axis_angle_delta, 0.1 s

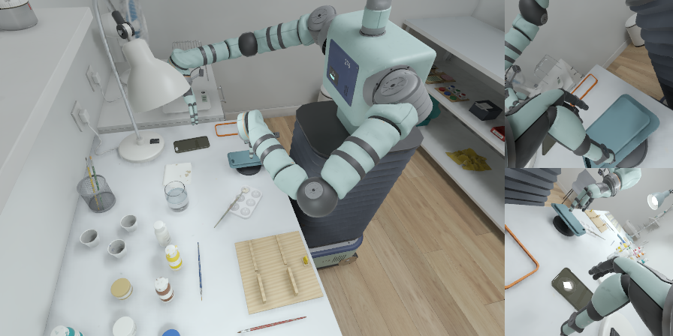R 567 -215 101, 0 2 -100, -10 99 2, 81, tips 12 -8 104, 17 87 105, 3 87 105. L 386 1 97, -3 1 -100, -1 100 1, 51, tips 13 4 104, 12 -83 105, 5 -36 62. Base. Camera 546 694 756, -17 -66 -73, -98 21 4

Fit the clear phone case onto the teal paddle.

right position: 0.3 0.7 -0.7; thumb: 0.1 0.0 0.0; index: 0.0 0.0 0.0; middle: 0.0 -0.1 0.0
left position: -0.1 1.2 0.0; rotation: 0.00 0.03 1.00 2.7; gripper: 5.0; thumb: 0.0 -0.1 0.0; index: 0.0 0.2 0.0; middle: 0.0 0.0 -0.1
base: 0.0 0.0 0.0
